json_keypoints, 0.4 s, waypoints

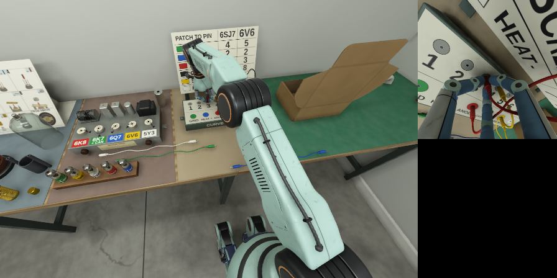R 660 97 69, 6 -20 -98, 25 -95 20, 11, tips 0 -14 145, 11 6 146, -12 6 145. Base. Head -10 56. Camera 46 198 621, 55 -10 -83, -17 -98 0
{"arm": {"points": [653.6, 120.6, 186.3, 656.5, 111.5, 65.7, 664.3, 82.6, 71.9], "thumb": [0.0, -13.9, 145.2], "index": [11.5, 5.6, 145.8], "middle": [-11.6, 6.2, 145.4]}, "base": [0.0, 0.0, 0.000], "head": [-0.174, 0.977]}

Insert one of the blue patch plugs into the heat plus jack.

{"arm": {"points": [617.7, 99.4, 343.0, 618.1, 114.7, 221.6, 634.2, 69.1, 225.6], "thumb": [0.0, -22.3, 147.0], "index": [18.3, 11.3, 146.8], "middle": [-18.7, 11.3, 146.1]}}
